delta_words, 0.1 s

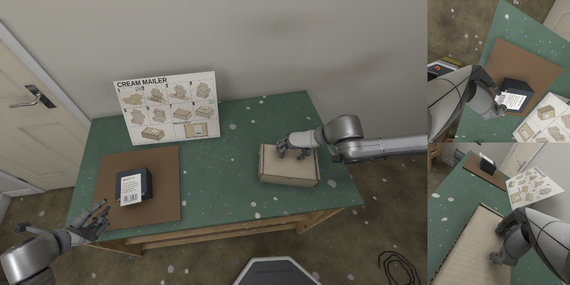R 257 733 394, -1 100 2, -95 -2 31, 47, tips 13 19 134, 25 82 135, 7 83 135, -11 82 131. L -408 674 193, 39 26 88, 10 -96 24, 14, tips 15 -29 134, 17 -72 135, 7 -47 80, -11 -44 71. Base. Camera 823, -5 84 54, 100 6 0

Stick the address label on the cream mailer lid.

R right 1 down 4 tipaway 0 close 1t500501500i500500500m500500500r500500500 L left 3 down 37 near 11 cw 14 open 1t500500500i500500500m500500499r500500499 B500500500
